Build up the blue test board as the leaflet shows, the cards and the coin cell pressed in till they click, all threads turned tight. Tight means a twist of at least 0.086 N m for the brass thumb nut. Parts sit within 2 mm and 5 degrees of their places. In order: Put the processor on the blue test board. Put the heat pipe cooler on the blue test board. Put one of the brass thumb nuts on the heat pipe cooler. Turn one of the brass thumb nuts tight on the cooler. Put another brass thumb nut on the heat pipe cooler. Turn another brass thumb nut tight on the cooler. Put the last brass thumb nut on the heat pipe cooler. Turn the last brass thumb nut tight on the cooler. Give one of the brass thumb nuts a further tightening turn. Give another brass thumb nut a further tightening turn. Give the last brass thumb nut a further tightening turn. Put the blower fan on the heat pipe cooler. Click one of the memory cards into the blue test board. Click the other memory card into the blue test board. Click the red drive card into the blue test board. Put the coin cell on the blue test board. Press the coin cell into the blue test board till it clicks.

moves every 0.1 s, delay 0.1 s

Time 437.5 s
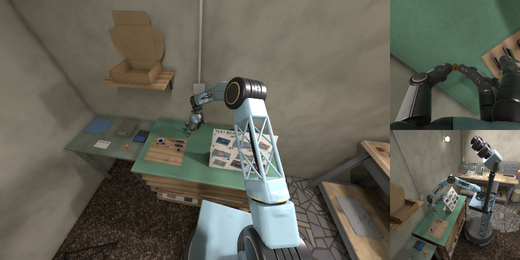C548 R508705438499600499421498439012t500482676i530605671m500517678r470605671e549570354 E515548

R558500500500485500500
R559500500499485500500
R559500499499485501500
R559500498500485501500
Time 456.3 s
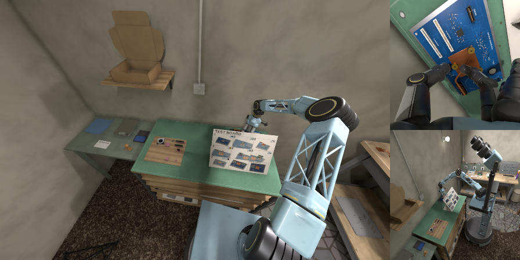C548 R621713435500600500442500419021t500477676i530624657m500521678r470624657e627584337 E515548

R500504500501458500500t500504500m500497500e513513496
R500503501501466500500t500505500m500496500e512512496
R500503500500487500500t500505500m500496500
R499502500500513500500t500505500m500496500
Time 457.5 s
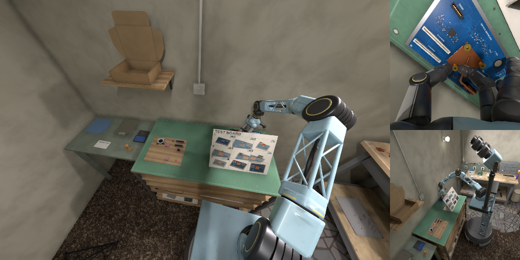C548 R621715435500600500414500450012t500482676i530615665m500517678r470615665e624582339 E515548

R500500499499550500500
R499499500499547500500i500498501r500495503
R500499500499544500500m500494498
R500499500500537499500t500502499m500497499r500499500
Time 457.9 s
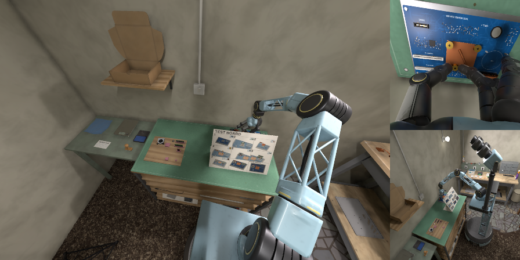C548 R621715435500600500401500516012t500482676i530608670m500517678r470607670e617579341 E515548

R500499500500529499500t500499500i500501500m500499500r500502499
R500499500500518500500m500501500
hold
Rt500499500m500501500
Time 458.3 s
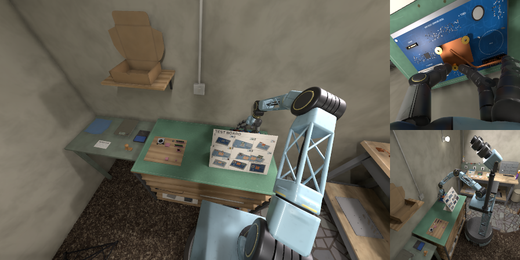C548 R621715435500600500417500556014t500481676i530610669m500518679r470608669e612576343 E515548

Rt500498500m500502500
Rt500496500m500504500
Ri500501499m500503500r500501499
Ri500507495r500508494
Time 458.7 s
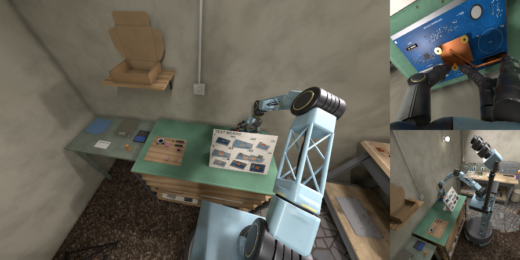C548 R621715435500600500418500557020t500478676i530609670m500521678r470609669e612576343 E515548

R500500499500497500500i500508494r500512491
R500499499500486500500i500509493r500511492
R500498499500472500500r500508494
R499496500500460500500i500506495r500505496
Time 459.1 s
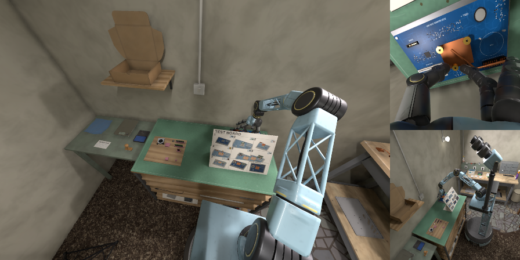C548 R621714435500600500411500546022t500477676i530616665m500522679r470620661e613576343 E515548

R499496500500453500500e520508492
R500497501501450500500i500505496r500502498
R501500500501450500500i500505496
R500501500500451500500i500505496
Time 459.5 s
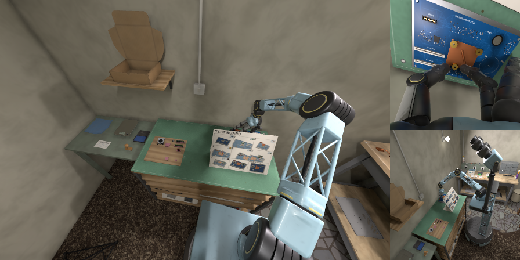C548 R621713435500600500402500482022t500477676i530620661m500522679r470624657e620579340 E515548

R500500500500451500500i500504496
R500499501500451500500
R501500500500452500500
R500502500501453500500
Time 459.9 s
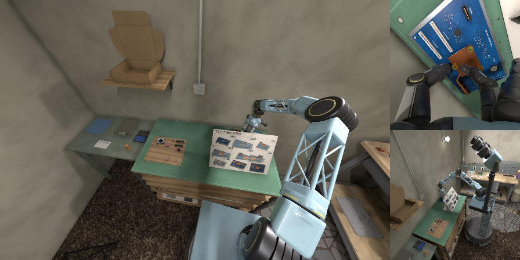C548 R621713435501600500442500418022t500477676i530624657m500522679r470624657e627584337 E515548

R500503500501453501500t500501500m500498500
R500504500500458501500t500505500m500495500
R501503501500466500500t500506500m500494500
R499503500500487500500t500506500m500494500
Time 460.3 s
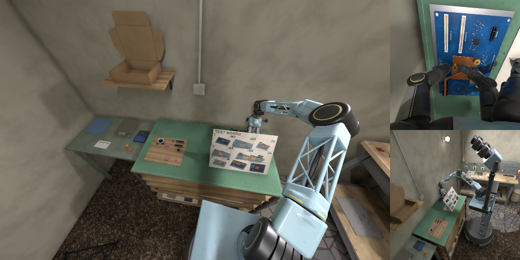C548 R621714436500600500492500400017t500479676i530624657m500519679r470624657e632588336 E515548

R500501499500512500500t500501499m500497498r500500501e499499500
R500500500500533500500t500503498i500495505m500494497r500495504
R500500500500544500500i500493506r500493506
R499500500500547500500t500504499i500493506m500493498r500492506
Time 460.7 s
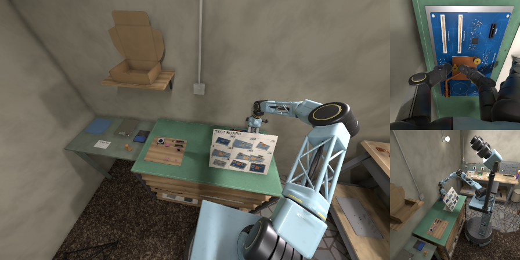C548 R621715435500600500472500404012t500481676i530623659m500517678r470622659e631588336 E515548

R499500499500548500500i500493505r500492506
R500500500499548500500i500492505r500492506e486490505
R500499500499548500500i500493505r500493505
R500500500499549500500i500492505m500495498r500493505
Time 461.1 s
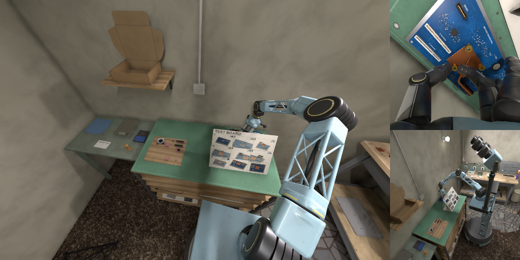C548 R621715435500600500418500443012t500481676i530612666m500516678r470612666e626583338 E515548

R500500500499549499500
R500500499499550500500
R500500500500548500500
R500500499500544500500r500498501
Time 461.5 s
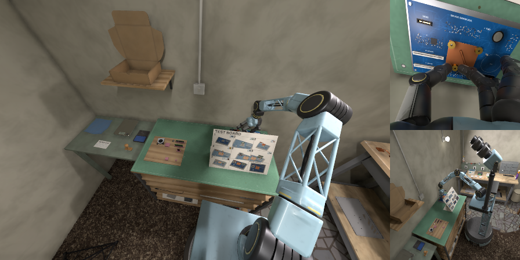C548 R621715435500600500400500509012t500482676i530606670m500516678r470607670e619579341 E515548

R500500500499537500500t500502499m500497499r500499500e488495504
R500499500499529500500t500499500m500499500r500501500
R501499500500518500500m500501500
Rt500499500
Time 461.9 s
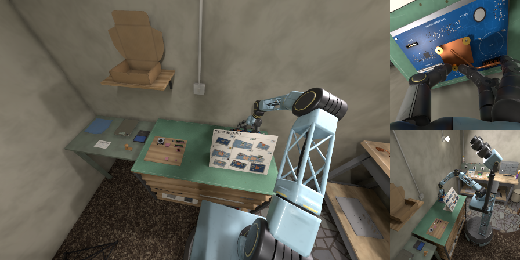C548 R621715435500600500416500554013t500481676i530606670m500517678r470607670e613577343 E515548

Rt500499500m500501500
Rt500498500m500501500
Rt500496500m500503499
Rm500503499
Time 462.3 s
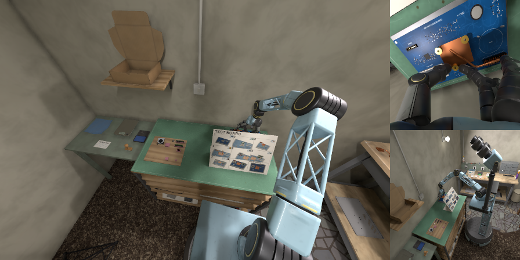C548 R621714435500600500418500557017t500479676i530606670m500519678r470607671e613576343 E515548

Ri500505497m500502500r500504497
R499500500500496500500i500511493r500508494
R499499500500485500500i500513491r500510493
R500498500500471500500i500512491r500512491
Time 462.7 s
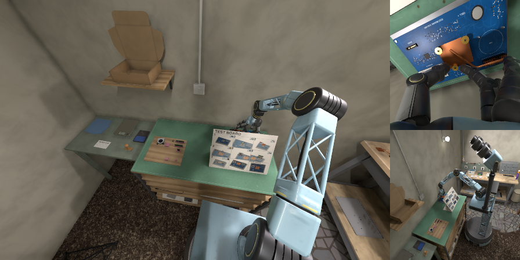C548 R621714435500600500415500553022t500477676i530614666m500522678r470613667e613577343 E515548

R501496500500460500500r500509492
R500496500500454500500i500505496r500506495
R500498500501451500500r500504496
R500500500501451500500i500501499
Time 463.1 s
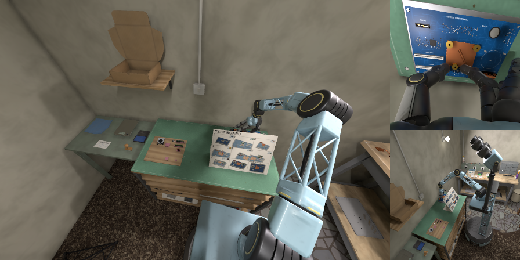C548 R621713435500600500400500500022t500477676i530624658m500522678r470621660e618578341 E515548

R500500500501451500500r500504496
R500500500500452500500i500501499r500505496
R500500500500452500500e518513493
R501501500500451500500r500503497
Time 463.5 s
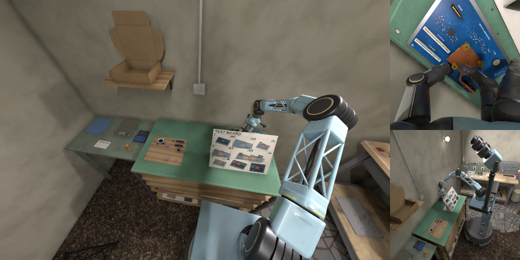C548 R621713435500600500423500436022t500476676i530623659m500521678r470624658e625582338 E515548

R501501500501452500500
R500502500501453500500t500501500
R499503500500458500500t500504500m500496500
R500504501500466500500t500505500m500495500
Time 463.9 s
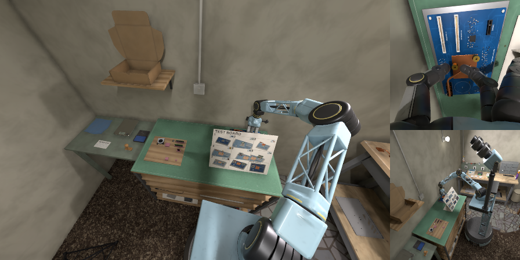C548 R621714435501600500480500402021t500477676i530623658m500521678r470625657e631587336 E515548

R500503501500487501500t500505500m500495500
R500502499500513500500t500505500m500495500
R500499499500533500500t500502499i500500499m500496498r500498502
R499499499500543500500t500503498i500497503m500495497r500493506e490490504
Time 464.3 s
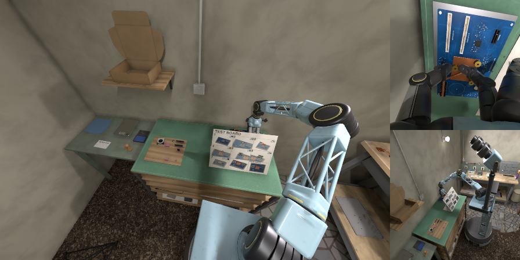C548 R621715435500600500487500401013t500481676i530623658m500517679r470625656e632589336 E515548

R499500500500547500500t500505498i500495504m500493497r500493506
R500500500500548500500i500496504r500492506
R500499500499548500500i500496503m500494499r500492506
R500500500499548500500i500496503r500492506
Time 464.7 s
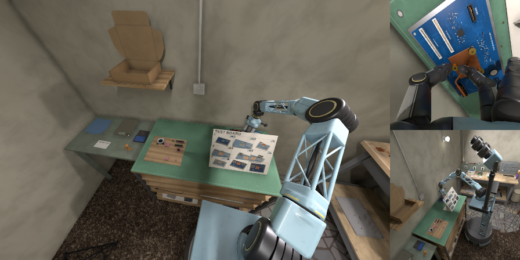C548 R621715435500600500429500429012t500481676i530618663m500516678r470617664e628585338 E515548

R500500500499549500500r500492505
R500499499500550500500e485489505
R500500499500550500500m500493498r500496503
R500500500499547500500
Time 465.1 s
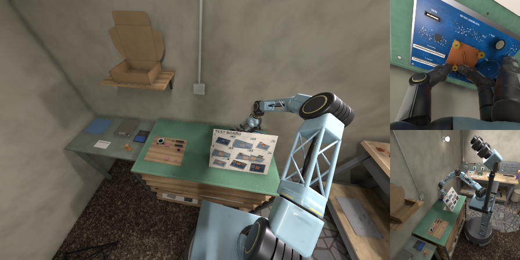C548 R621715435500600500400500491012t500482676i530611668m500516678r470608669e621580340 E515548

R500500500499544500500i500504497r500498501
R500500500499537500500t500502499i500502499m500497499r500499500
R500499499500529499500t500500499i500501500m500501500r500501499
R500500500500518499500t500499500
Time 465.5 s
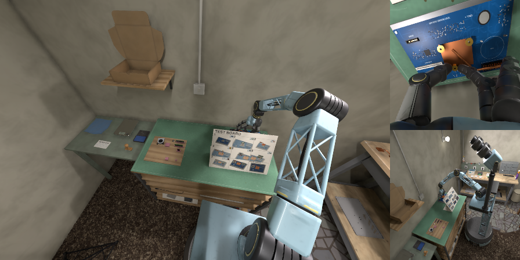C548 R621715435500600500412500547012t500481676i530612668m500517678r470606671e614577343 E515548

R500500500500508500500i500499501m500501500
Rt500499500
Rt500498500m500502500
Rt500496500m500504500
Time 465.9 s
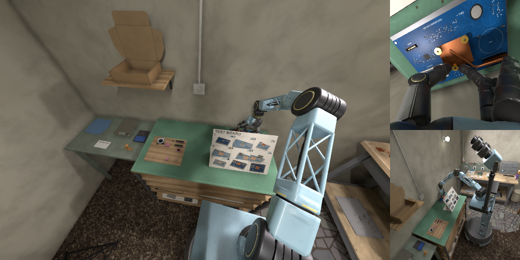C548 R621715435500600500418500557015t500480676i530610669m500519679r470607670e612577343 E515548

hold
Ri500506495r500508495
R500499499500497500500i500509493r500513491
R500498500500485500500i500510492m500500499r500513490
